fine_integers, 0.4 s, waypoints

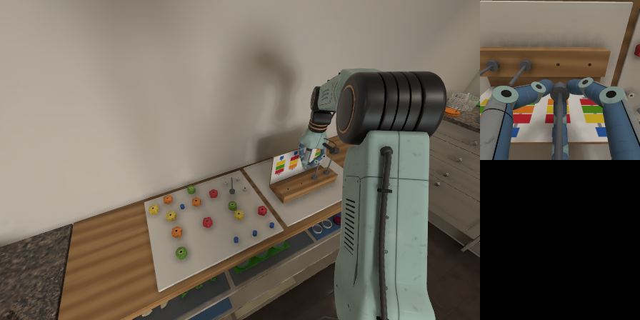R 450 -325 166, -1 1 -100, 50 86 1, 19, tips 0 -18 146, 15 9 146, -14 8 146. Base. Head -27 39. Camera 46 170 662, 69 -35 -64, -45 -89 0
44973,-32472,16649,-8145,-30242,-127,1884,0,-1792,14621,1523,899,14606,-1435,845,14643,0,0,0,-4715,6877

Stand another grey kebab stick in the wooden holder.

45185,-32775,10390,-8166,-30286,-25,420,0,-1006,14304,507,341,14104,-410,285,14133,5,-21,0,-4708,6881
